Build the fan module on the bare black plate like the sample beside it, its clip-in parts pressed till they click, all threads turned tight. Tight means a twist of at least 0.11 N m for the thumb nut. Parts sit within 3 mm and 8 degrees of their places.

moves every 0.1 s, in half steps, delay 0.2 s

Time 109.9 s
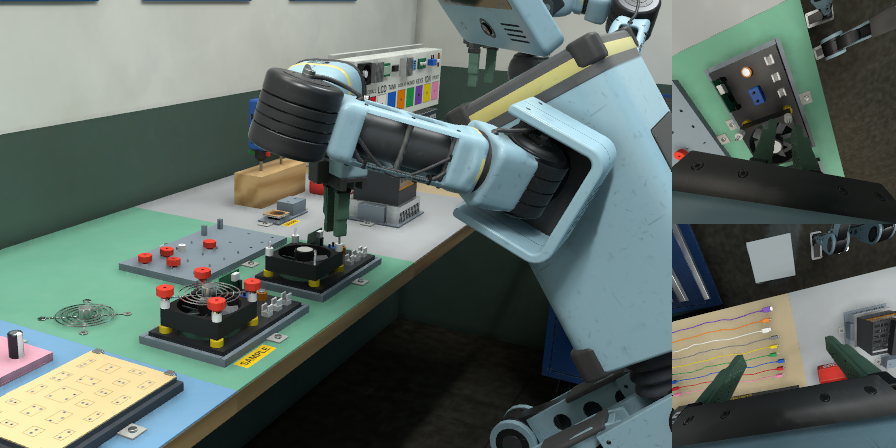C516 R582550720499600500455499411110e654508694 L499593571501600500555500416021e489535496

L382504532500406500500e488500538
L382512534500400502500e486502546
L384518534500398502500e486502554
L384524532500400502500
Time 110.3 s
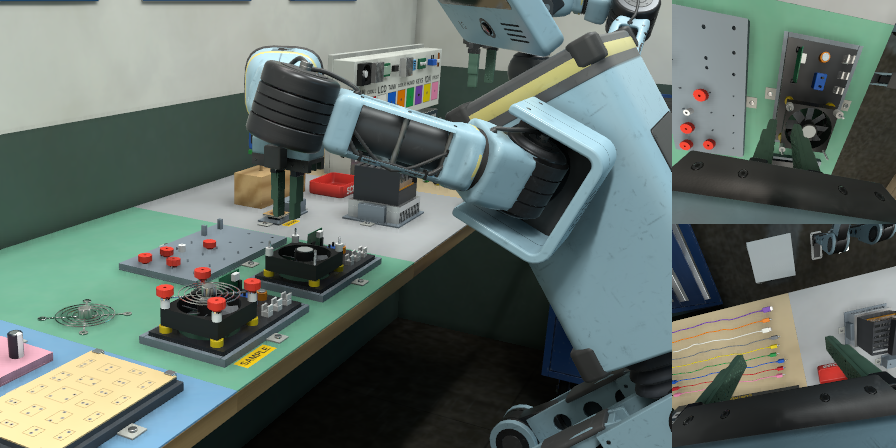C516 R582550720499600500455500411110e654508694 L476592578502600500594499465021e486535503

L385528531500402502500
L389532530500410502500
L398536530500422502500
L420538523501440502500
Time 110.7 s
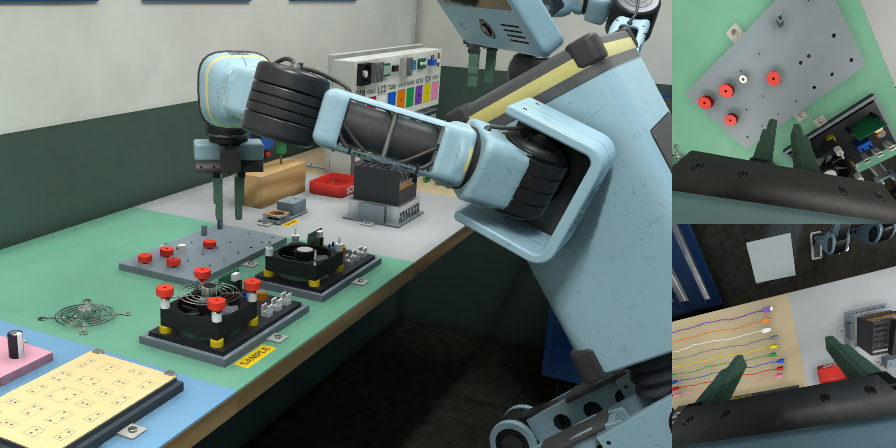C516 R582550720499600500455500411110e654508694 L451597585502600500593498537021e483538518

L451534514501462502500
L476528506500482502500
L491522504500494502500
L496514501
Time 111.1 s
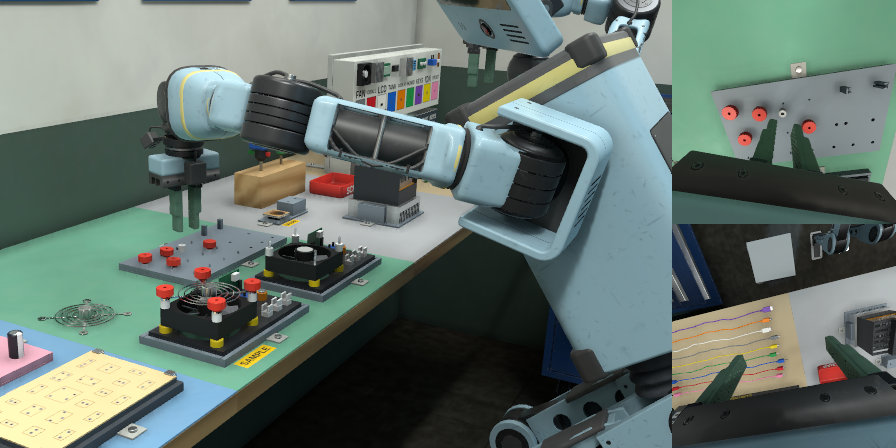C516 R582550720499600500455500411110e654508694 L437604589502600501572498569021e482543528

L498508500
hold
hold
hold
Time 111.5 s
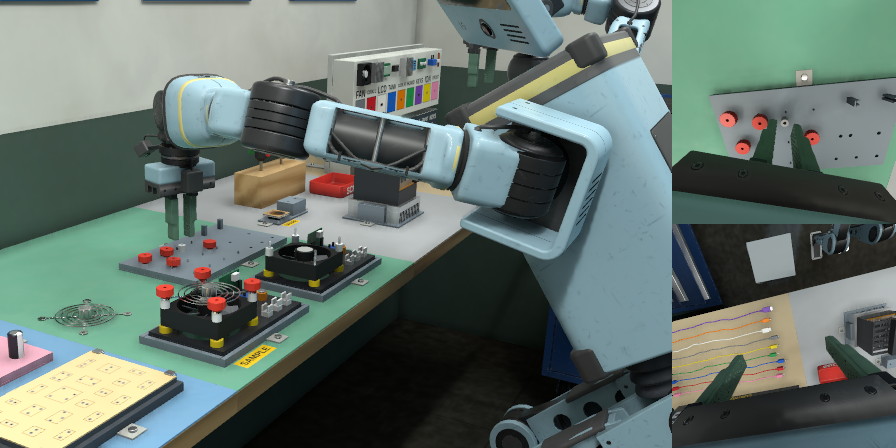C516 R582550720499600500455499411110e654508694 L436607589501600501572499570021e482544528

hold
L500508500
L502516500
L502524500
L500522500
L500516500
